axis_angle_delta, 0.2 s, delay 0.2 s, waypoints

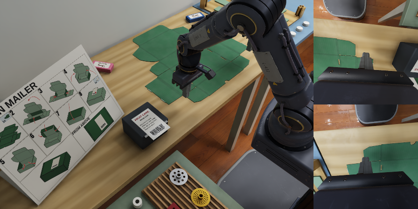R 411 -153 69, 0 1 -100, 0 100 1, 0. L 414 260 73, 0 0 -100, 0 100 0, 0. Base. Camera -30 830 808, 49 -46 -74, -69 -72 0

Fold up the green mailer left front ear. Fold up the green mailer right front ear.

right position: 1.3 -2.4 -1.7; rotation: -0.88 -0.13 0.46 0.5; gripper: 0.0
left position: 1.3 -3.0 -1.9; rotation: -0.23 -0.57 0.79 0.3
base: 0.0 0.0 0.0
